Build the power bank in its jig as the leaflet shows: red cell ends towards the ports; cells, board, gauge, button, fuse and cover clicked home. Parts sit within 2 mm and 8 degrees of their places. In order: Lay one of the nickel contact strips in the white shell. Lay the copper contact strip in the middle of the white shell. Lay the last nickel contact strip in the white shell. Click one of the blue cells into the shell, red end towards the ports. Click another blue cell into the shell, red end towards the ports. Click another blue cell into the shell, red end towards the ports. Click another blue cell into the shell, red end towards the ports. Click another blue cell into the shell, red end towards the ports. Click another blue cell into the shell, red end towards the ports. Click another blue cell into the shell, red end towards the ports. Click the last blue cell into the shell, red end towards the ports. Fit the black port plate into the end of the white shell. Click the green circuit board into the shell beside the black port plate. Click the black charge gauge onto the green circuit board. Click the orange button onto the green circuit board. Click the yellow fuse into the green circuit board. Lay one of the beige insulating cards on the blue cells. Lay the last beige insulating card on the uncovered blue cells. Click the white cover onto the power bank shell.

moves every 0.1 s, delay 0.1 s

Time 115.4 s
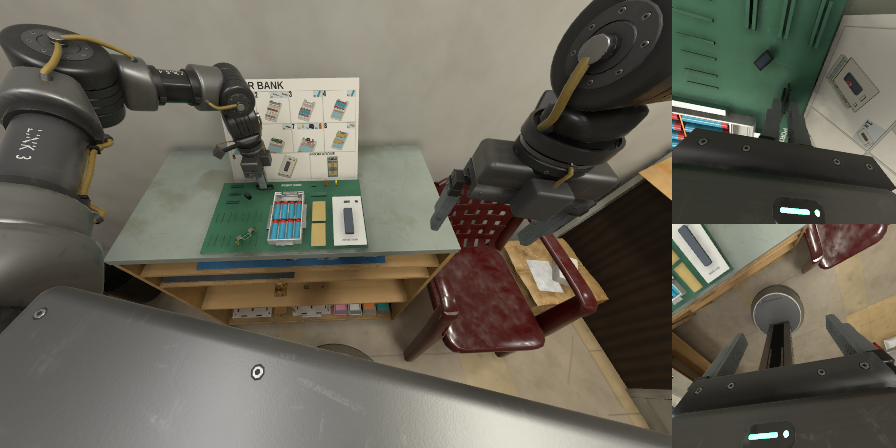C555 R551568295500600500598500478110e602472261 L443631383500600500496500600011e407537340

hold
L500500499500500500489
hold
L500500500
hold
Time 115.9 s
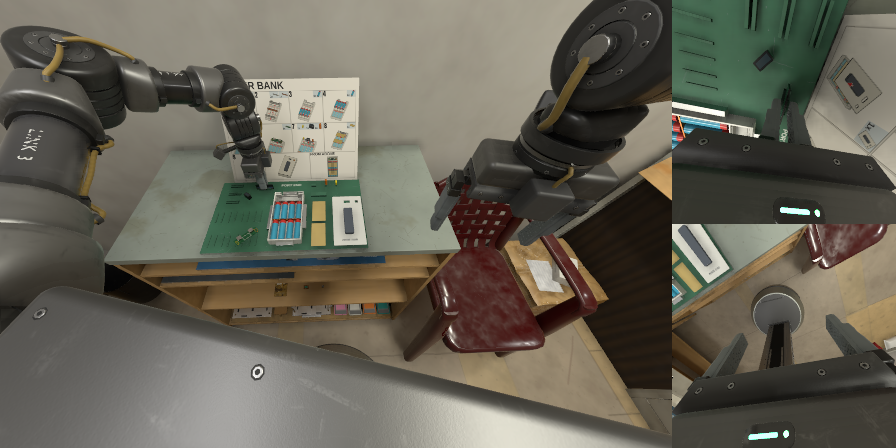C555 R551568295500600500598500478110e602472261 L443631383500600500496500600003e406537340

hold
L500498500
L500495500
L500492500
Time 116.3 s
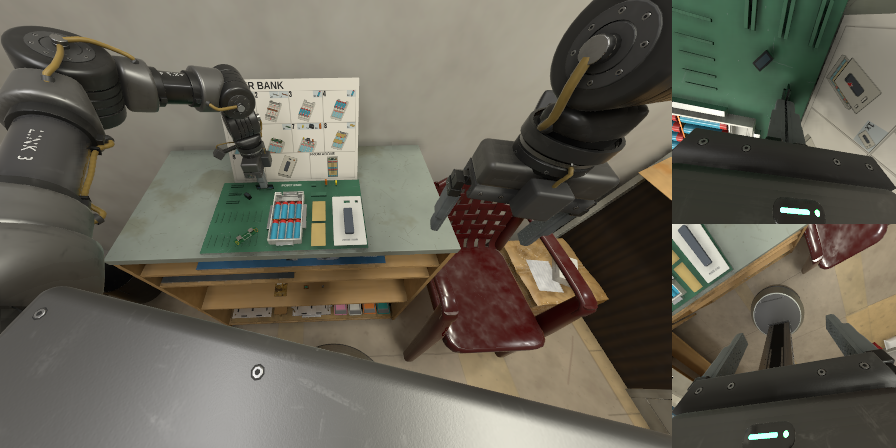C555 R551568295500600500598500478110e602472261 L443631383500600500496500600001e406536340

L501490499
L507489497
L514489494
L525490489
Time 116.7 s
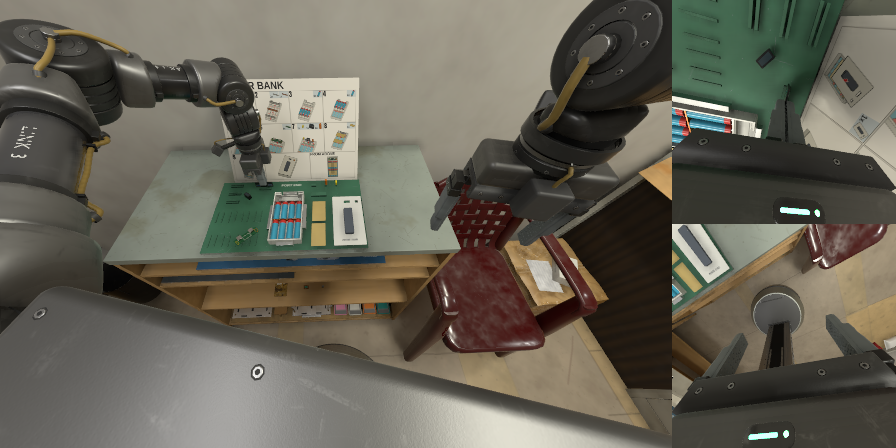C555 R551568295500600500598500478110e602472261 L444627382500600500496500600001e407534340

L533493485e516492504
L537496484
L536498484500501500500
L530499487
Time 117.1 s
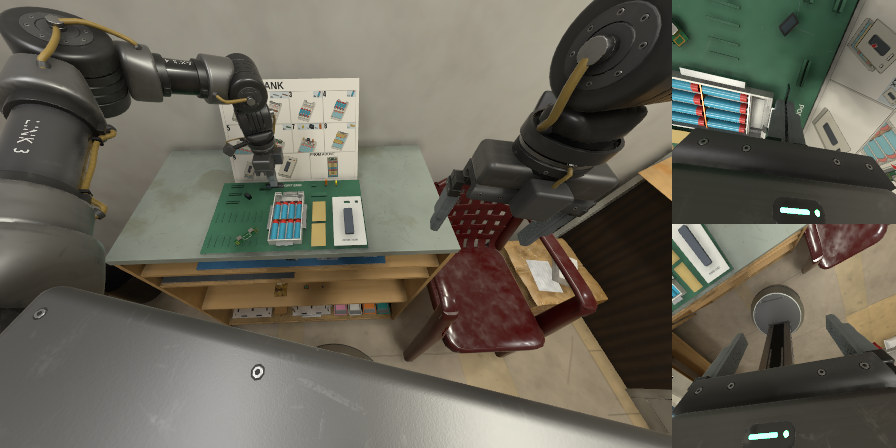C555 R551568295500600500598500478110e602472261 L455625377500600500496500600001e412532341

L522500490
L512500494
hold
hold
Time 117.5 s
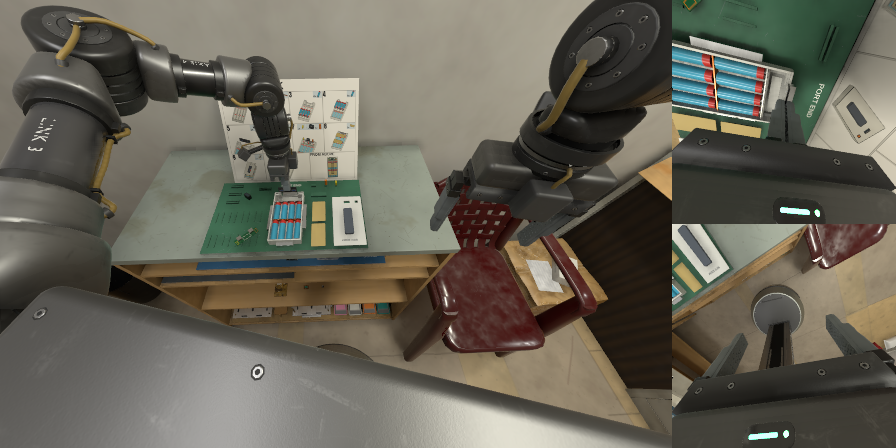C555 R551568295500600500598500478110e602472261 L464625373500600500497500600001e417532342

L500500500
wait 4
L499501500
L499503500
L499504500
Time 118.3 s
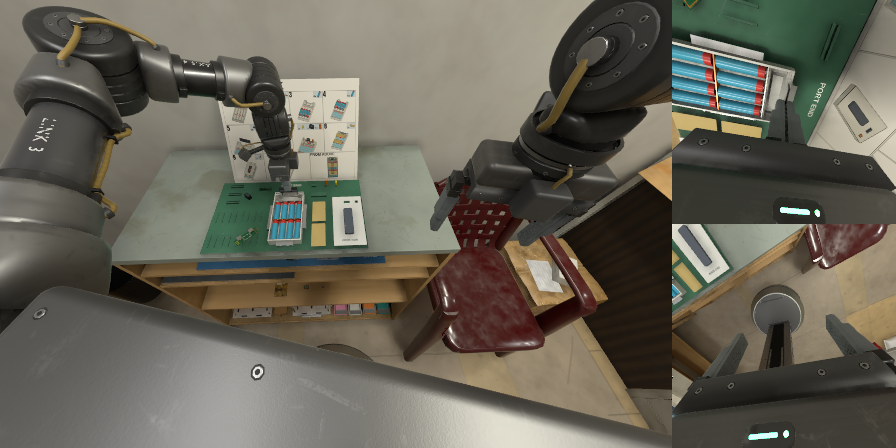C555 R551568295500600500598500478110e602472261 L464626373500600500497500600001e417533342

L500503500
hold
L501501501500500501500
L501501501500500503500
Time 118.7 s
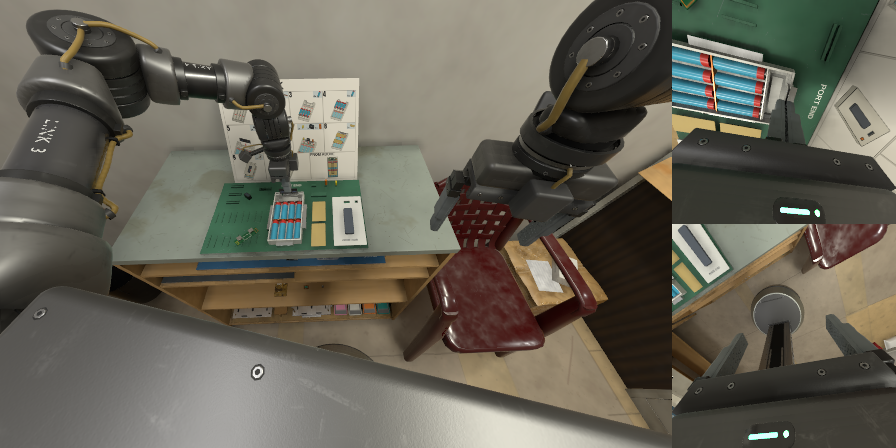C555 R551568295500600500598500478110e602472261 L464626373500600500497500600001e417533343

L501502500500500504500
L501501500
L501501500500500500500
L500501500500500497500
